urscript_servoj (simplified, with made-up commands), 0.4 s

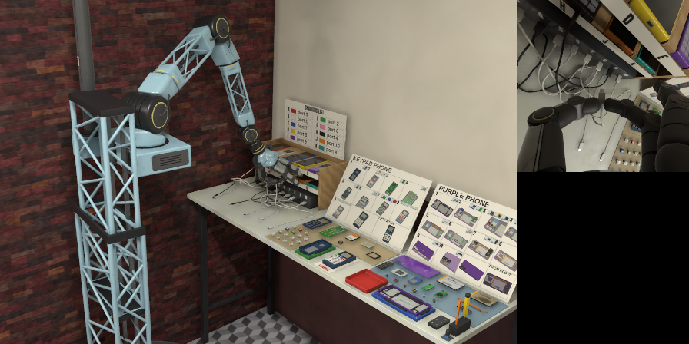R joints -27 56 -14 114 37 -16 43, 737 95 123, 48 -20 -85, 40 -82 42, 4, tips 0 -16 158, 30 94 176, 0 11 161, -30 95 176. Torso joints 765. Camera -784 -1840 1063, 55 76 -34, 81 -58 1
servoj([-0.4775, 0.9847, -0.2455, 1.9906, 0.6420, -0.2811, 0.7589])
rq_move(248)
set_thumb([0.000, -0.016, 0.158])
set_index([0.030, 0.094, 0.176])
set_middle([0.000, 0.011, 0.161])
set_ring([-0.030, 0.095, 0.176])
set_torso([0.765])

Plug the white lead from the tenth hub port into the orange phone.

servoj([-0.2058, 1.0151, 0.0343, 1.9490, 0.5611, -0.4888, 1.2024])
rq_move(255)
set_thumb([0.000, -0.008, 0.153])
set_middle([0.000, -0.003, 0.152])
